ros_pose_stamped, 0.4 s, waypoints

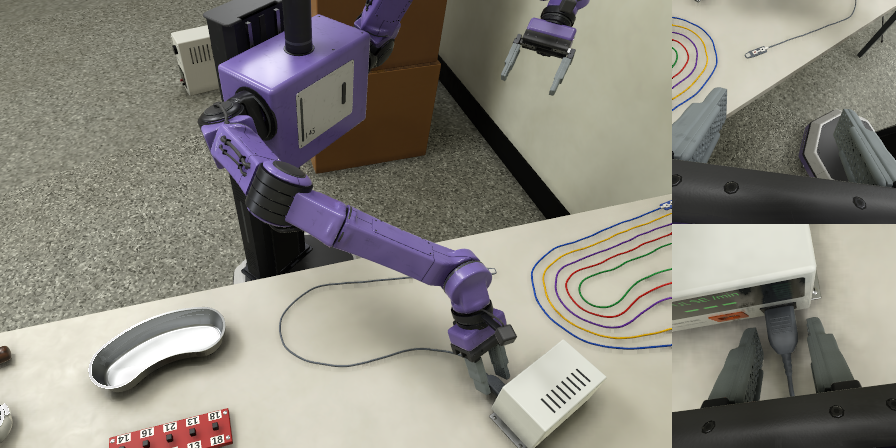R 738 -259 834, 55 -15 -82, -26 -96 0, 40. L 494 240 1111, 10 -75 -65, -99 -15 3, 94. Base. Camera 782 -755 1672, -44 53 -73, 77 64 0
right_pose: {position: {x: 0.7384, y: -0.2588, z: 0.8341}, orientation: {x: 0.946, y: -0.126, z: 0.296, w: 0.040}}
right_gripper: {position: 0.0400}
left_pose: {position: {x: 0.4942, y: 0.2401, z: 1.1107}, orientation: {x: 0.693, y: -0.588, z: 0.308, w: 0.280}}
left_gripper: {position: 0.0940}
base: {forward: 0.0000, left: 0.0000, turn_left: 0.000}

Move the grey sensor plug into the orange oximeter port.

right_pose: {position: {x: 0.7462, y: -0.2609, z: 0.8231}, orientation: {x: 0.945, y: -0.126, z: 0.299, w: 0.040}}
left_pose: {position: {x: 0.4938, y: 0.2402, z: 1.1111}, orientation: {x: 0.693, y: -0.588, z: 0.309, w: 0.280}}
